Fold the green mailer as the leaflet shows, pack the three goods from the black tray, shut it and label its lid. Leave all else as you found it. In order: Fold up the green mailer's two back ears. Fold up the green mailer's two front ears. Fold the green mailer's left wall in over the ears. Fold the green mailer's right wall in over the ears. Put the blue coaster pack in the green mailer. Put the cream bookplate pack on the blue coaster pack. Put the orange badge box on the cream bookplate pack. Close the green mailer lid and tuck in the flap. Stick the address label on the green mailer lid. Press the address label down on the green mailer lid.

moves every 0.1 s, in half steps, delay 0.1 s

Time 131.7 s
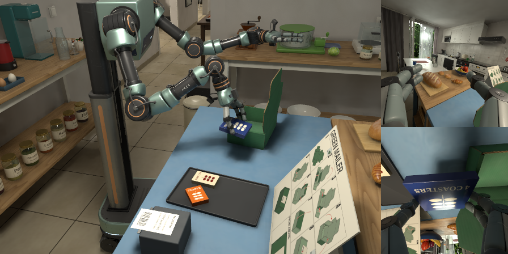C529 R542649527536591482545500589093t500441645i512553646m488549647e449633531 L616598631561490421421492440085t500552646i512450647m488449647e503618684

R568518599500504500500
R571518598i500494501
R571518598m500499500
R567518596499502497500t500506501i500493501m500498500
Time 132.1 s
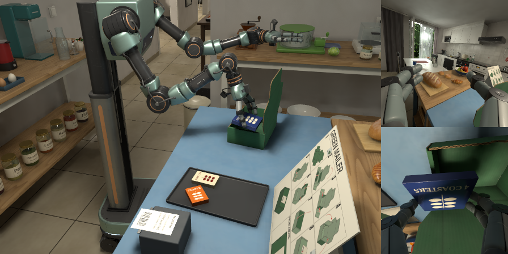C529 R557654548535592481546500589094t500440645i512553646m488550647e465638562 L616598631561490421421491440085t500552646i512450647m488449647e503619684

R547510570t500509501i500491500m500496500
R519504533t500511501i500488500m500494500
hold
Rt500509500i500490500m500498500
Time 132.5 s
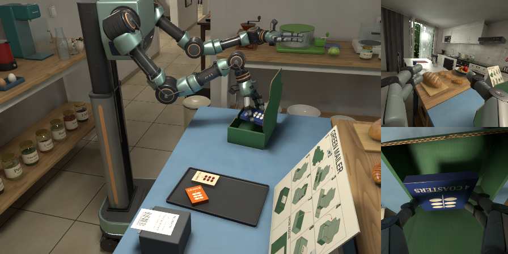C529 R565656560536591481547500588091t500441645i512553646m488546646e471635578 L616598631561490421421491440085t500552646i512450647m488449647e503619684

R497498496t500506500i500491500m500501500
Rt500505500i500492500m500502500
R497506501t500504501i500493500m500503500
R497532501500498500500t500503501
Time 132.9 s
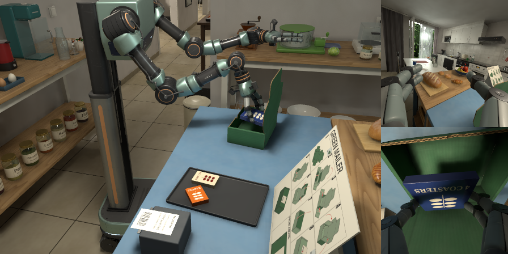C529 R565656559536591481547500588091t500441645i512553646m488547646e471635578 L616598631561490421421491440085t500552646i512450647m488449647e503619684

R496558503500496500500
R496568503500496500500i500494500m500501500
R495566502500496500500
R497554501500496500500
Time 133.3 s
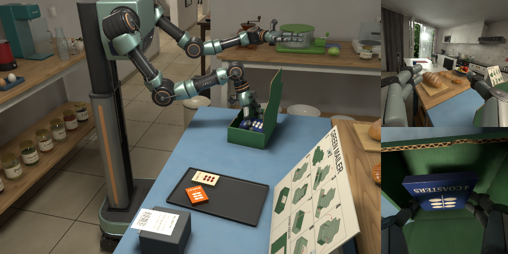C529 R565668560536591482545500589093t500440645i512553646m488549646e468637577 L616598631561490421421492440085t500552646i512450647m488449647e503619684

R496546503t500504500
R497534501
R497522501t500503500
R498510499
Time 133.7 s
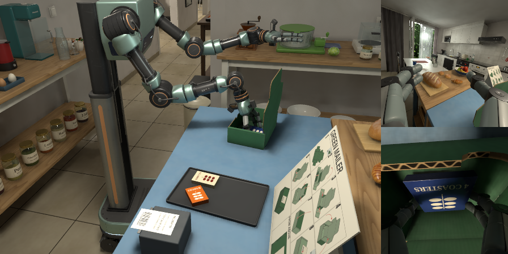C529 R565677560537591482544500590094t500440645i512553646m488549646e465638577 L616598631561490421421491440085t500552646i512450647m488449647e503619684

Rt500502500i500496500
Rt500501500i500499500
Rt500499500i500501500m500501500
Rt500498500i500503500m500503500
Rt500497500i500504500m500505500
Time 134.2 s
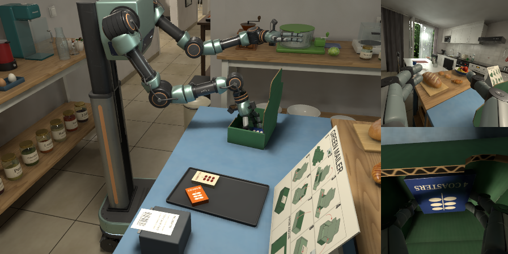C529 R565678560537591482544500590095t500439645i512554646m488549646e465638577 L616598631561490421421492440085t500552646i512450647m488449647e503619684

Rt500495500i500506500m500508500
Rt500492500i500511500m500518500
Rt500495501m500518500
Rt500499501m500510500
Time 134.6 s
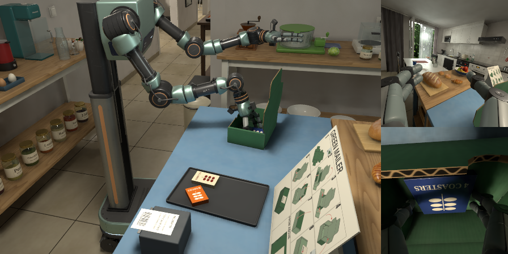C529 R565678560537591482544500590112t500432645i512562646m488562647e465638577 L616598631561490421421491440085t500552646i512450647m488449647e503619684

Rm500501500
hold
Ri500500501
Rm500499500
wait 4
R498498499
hold
hold
R498462499
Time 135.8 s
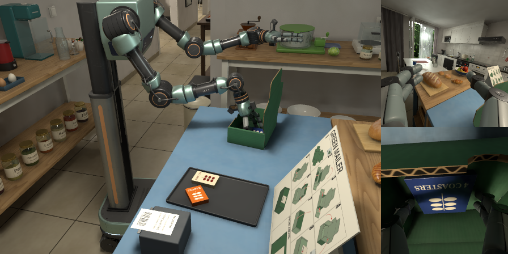C529 R565678560537591482544500590116t500433646i512566647m488566647e465638577 L616598631561490421421491440085t500552646i512450647m488449647e503619684

R496422498
R491392495503504499500
R481386488506510501500t500504500i500497500m500496500
R457422466515524501500t500505500i500496500m500495500
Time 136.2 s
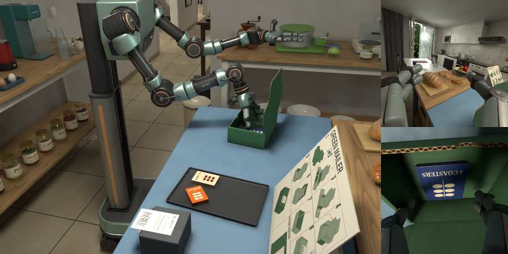C529 R564665559537591482545499590116t500433646i512566647m488566647e467637577 L616598631561490421421491440085t500552646i512450647m488449647e503619684

R435464443523538503500i500496500m500495500
R424496426527546505500t500503500i500496500m500496500
R428500417528550503500t500502500i500497500
R434504411527550505500t500502500
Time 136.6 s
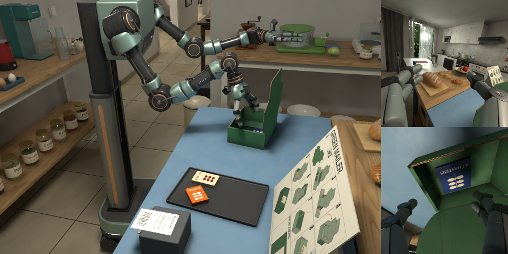C529 R553655549532594487564489576106t500438646i512561647m488561647e465638563 L616598631561490421421491440085t500552646i512450647m488449647e503619684

R438504407526550507500t500500501m500497500
R437506404525550509500t500504501i500496501m500494501
R436510406522550509500t500500499i500499500m500499500
R431516403523550512500t500504500i500497500m500497500
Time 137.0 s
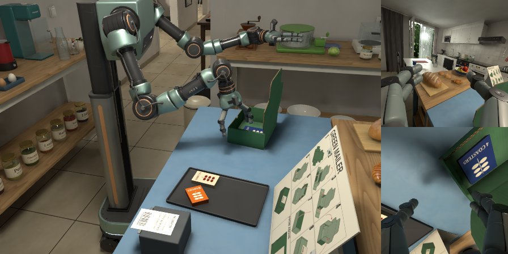C529 R540656530524597495587480545102t500439646i512559647m488558647e454634534 L616598631561490421421492440085t500552646i512450647m488449647e503619684

R432522406522548514500t500499499i500501499m500503499
R429526407524548515500
R428528408524548515500m500503500
R430526405524548515500
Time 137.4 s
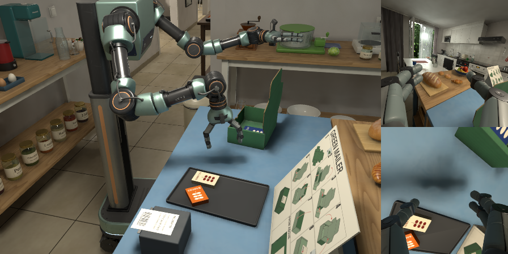C529 R525661510514599504599485508100t500441646i512558647m488557646e439618511 L616597630561490421421492440085t500552646i512450647m488449647e503619684

R433520399525548513500
R438510398525548509500
R445502403521546507500
R464496439512530504500
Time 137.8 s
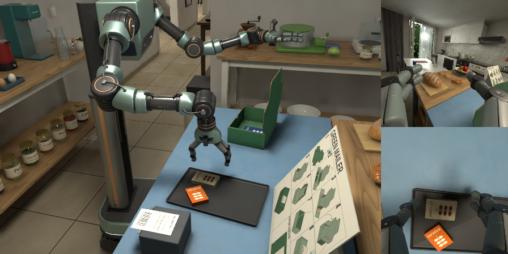C529 R512666489509598518596496472102t500440645i512559646m488559647e430601499 L616598630561490421421492440085t500552646i512450647m488449647e503618684

R487496482
R498496504500500500500
hold
R498502504
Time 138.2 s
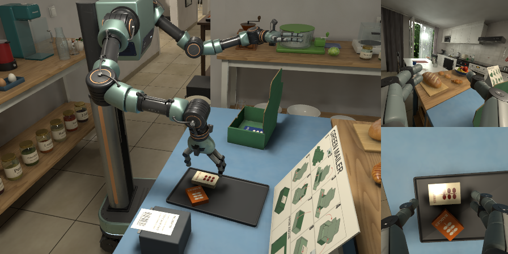C529 R508666481510597522591500459102t500440645i512559646m488559647e428597497 L616598630561490421421492440085t500552646i512450647m488449647e503618684

R499520502
R499538502500498500500
R501542503
R501536503
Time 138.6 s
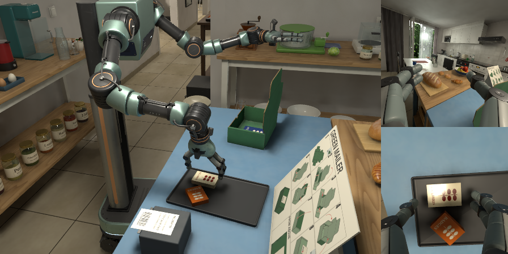C529 R508670481510597522592500460102t500440645i512559646m488559647e430601499 L616597630561490421421492440085t500552646i512450647m488449647e503618684

R498528504
R498524504
R496512503
hold
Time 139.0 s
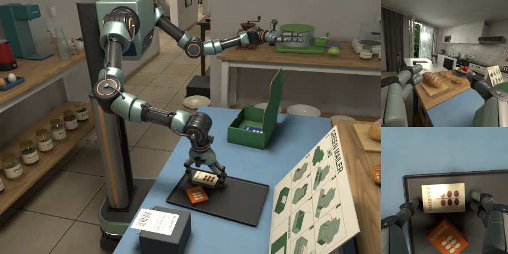C529 R508677481509597522592500460102t500440645i512559646m488559647e432607502 L616598630561490421421492440085t500552646i512450647m488449647e503618684

hold
hold
Rt500510500i500491500m500492500
Rt500513500i500488500m500488500
Rt500512500i500488500m500488500
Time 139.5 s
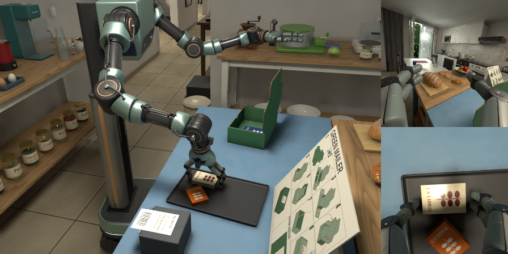C529 R508678481510597522592500460094t500444646i512555646m488556647e432607502 L616598631561490421421492440085t500552646i512450647m488449647e503619684

Ri500495500m500495500
Rt500493500i500499500m500499500
Rt500497500i500497500m500497500
Rt500501500i500494500m500495500
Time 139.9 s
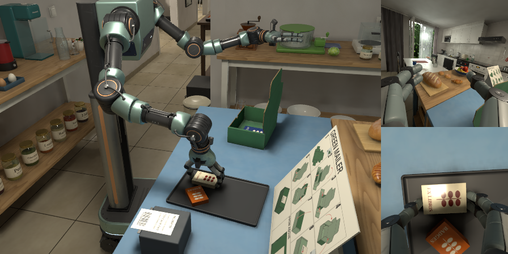C529 R508678481509597522592500460085t500448646i512549646m488550647e432607502 L616598630561490421421492440085t500552646i512450647m488449647e503618684

Rt500509500i500490500m500490500
Rt500510500i500490500m500490500
Rt500510500i500490500
R497488501t500510500
R497470501m500492500
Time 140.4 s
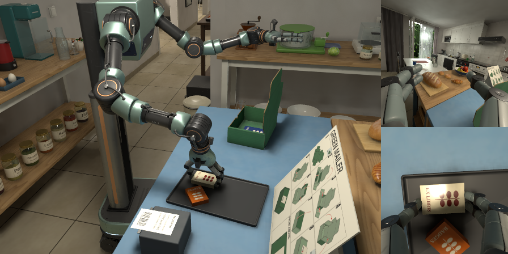C529 R508678481510597522592500460080t500448645i512545647m488545647e432607502 L616598630561490421421492440085t500552646i512450647m488449647e503618684

R499450502
R496436503
R496444503
R496468503
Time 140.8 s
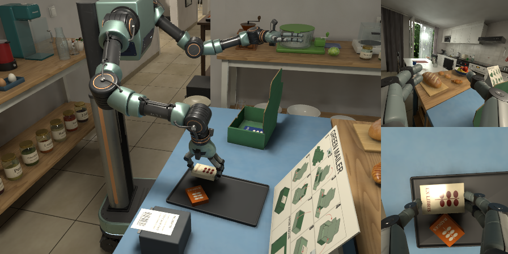C529 R508668481509597522592500460079t500448645i512544647m488545647e430601499 L616598630561490421421492440085t500552646i512450647m488449647e503618684

hold
hold
hold
R523486542500522500500
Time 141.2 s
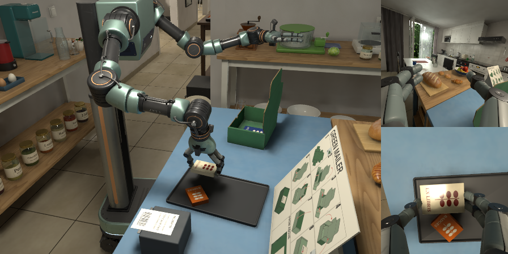C529 R508666481509597522592500460079t500448645i512544647m488545647e429598497 L616598630561490421421492440085t500552646i512450647m488449647e503618684

R549472580500544500500
R561466600498554499500
R559466599498554499500
R559468599501556498500
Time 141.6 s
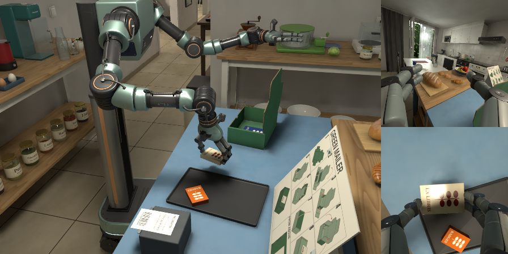C529 R519661496516597518576500435079t500448645i512544647m488545647e430601499 L616597631561490421421492440085t500552646i512450647m488449647e503618684

R560472597503556499500
R561476595503556499500
R561478595500554500500
R562484598500556500500
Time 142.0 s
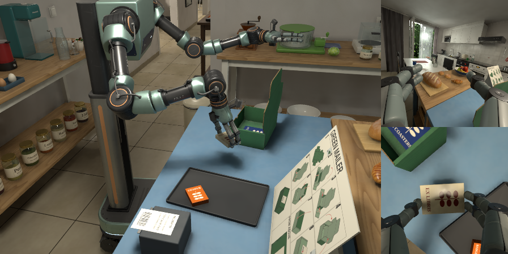C529 R532656516522597511544500410079t500448645i512544647m488545647e440617510 L616598630561490421421492440085t500552646i512450647m488449647e503619684

R561490600500556500500
R559496599500554500500
R560500597500554500500
R562502598498556499500
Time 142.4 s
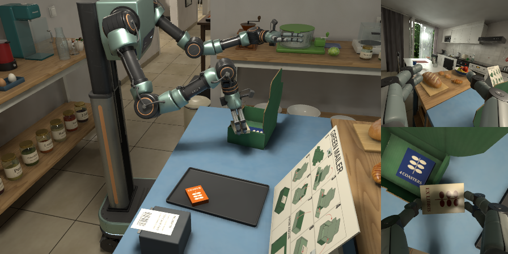C529 R545655536524597502506501400079t500448645i512544647m488545647e457632535 L616598631561490421421492440085t500552646i512450647m488449647e503619684

R563504600498556499500
R563504600500556500500
R557504593500552500500
R535500559498532499500
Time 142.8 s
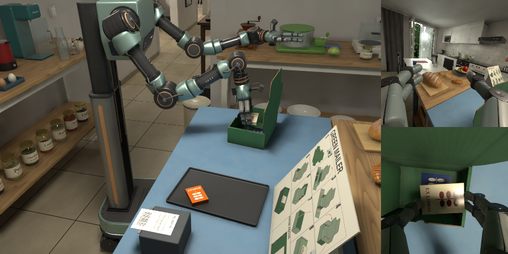C529 R559656557523597493465501406079t500448645i512544647m488545647e472634565 L616598631561490421421491440085t500552646i512450647m488449647e503619684

R509498518
hold
hold
hold
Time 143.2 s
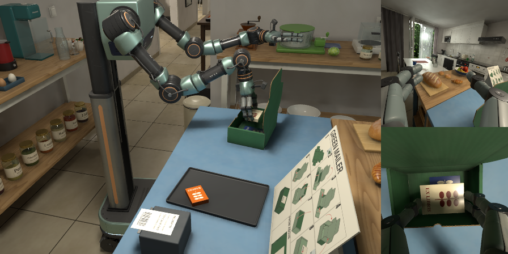C529 R561656561522597490457500410079t500448645i512544647m488545647e476632574 L616597631561490421421492440085t500552646i512450647m488449647e502619684

R499498502500500500500
R500518500
R499550497
R497570494
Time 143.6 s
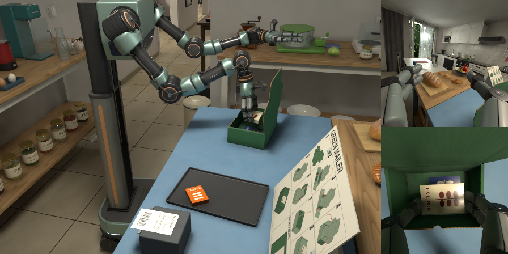C529 R562659561522597490457500410079t500448645i512544647m488545647e476632574 L616598631561490421421491440085t500552646i512450647m488449647e503619684

R497570494
R498554495
R498540499
R497522501
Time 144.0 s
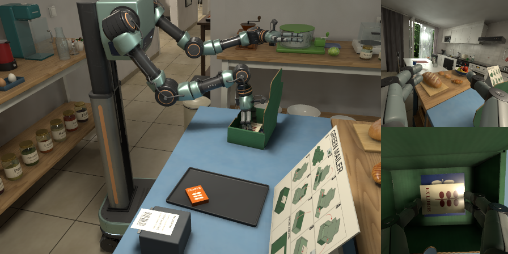C529 R562673560522597490457500410079t500448645i512544647m488545647e472635573 L616598631561490421421492440085t500552646i512450647m488449647e503619684

R497510501
Rt500505500i500496500m500496500
Rt500501500i500500501m500500501
Rt500498500i500502500m500502500
Rt500497500i500503500m500503500
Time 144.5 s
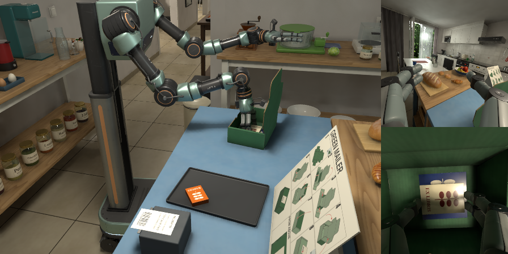C529 R562675560522597489457500410081t500447645i512545647m488545647e471635573 L616598631561490421421492440085t500552646i512450647m488449647e503619684

Rt500496500i500504500m500504500
Rt500493500i500509500m500510500
Rt500493500i500512500m500516500
Rt500496500m500516499
Rt500499500m500507499
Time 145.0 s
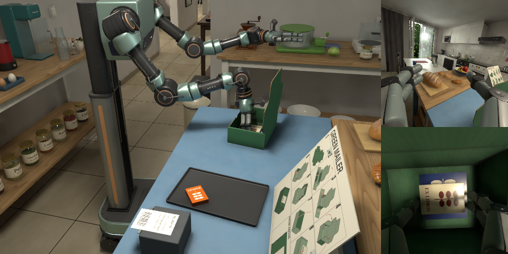C529 R562675560522597489457500410096t500440645i512554647m488554647e471635573 L616598631561490421421491440085t500552646i512450647m488449647e503619684

Rm500500499
Rm500498500
hold
hold
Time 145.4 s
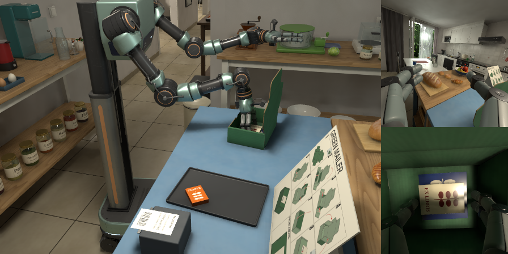C529 R562675560522597490457500410103t500440645i512559647m488560646e471635573 L616598631561490421421492440085t500552646i512450647m488449647e503619684

hold
R498464499
R496428498
R492402494498496499500
R484398483494488499500t500504500i500497499m500495500
